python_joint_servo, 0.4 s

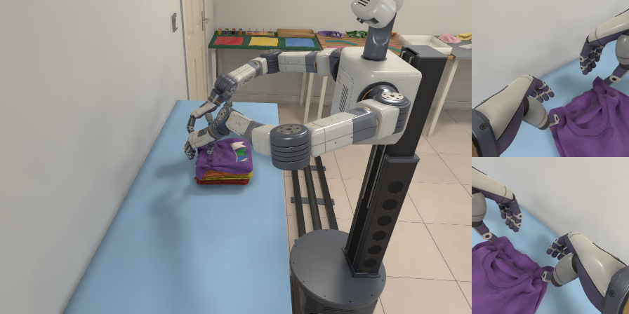R joints 76 43 -84 96 57 -48 55, 634 -107 140, 2 27 -96, 97 21 8, 38, tips 14 20 124, 21 73 126, 4 73 125, -13 74 121, -28 76 110. L joints 88 30 -101 96 50 -50 81, 629 23 139, 4 -26 -96, -99 12 -8, 38, tips 15 -20 124, 21 -73 125, 4 -73 125, -13 -74 122, -28 -76 109. Torso joints 674. Base. Camera 527 1089 816, -2 -84 -55, -100 2 1
right.servo_j([1.330, 0.744, -1.473, 1.684, 1.002, -0.845, 0.952])
right.gripper.move(0.038)
right.move_thumb(0.014, 0.020, 0.124)
right.move_index(0.021, 0.073, 0.126)
right.move_middle(0.004, 0.073, 0.125)
right.move_ring(-0.013, 0.074, 0.121)
right.move_little(-0.028, 0.076, 0.110)
left.servo_j([1.535, 0.527, -1.758, 1.674, 0.865, -0.872, 1.418])
left.gripper.move(0.038)
left.move_thumb(0.015, -0.020, 0.124)
left.move_index(0.021, -0.073, 0.125)
left.move_middle(0.004, -0.073, 0.125)
left.move_ring(-0.013, -0.074, 0.122)
left.move_little(-0.028, -0.076, 0.109)
torso.move(0.674)
base.move(0.000, 0.000, 0.000)

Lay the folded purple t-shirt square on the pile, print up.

right.servo_j([1.342, 0.799, -1.459, 1.795, 0.944, -0.874, 1.013])
right.move_index(0.021, 0.073, 0.125)
right.move_ring(-0.013, 0.073, 0.121)
left.servo_j([1.562, 0.570, -1.752, 1.786, 0.802, -0.922, 1.486])
left.gripper.move(0.037)
left.move_thumb(0.015, -0.021, 0.124)
torso.move(0.673)
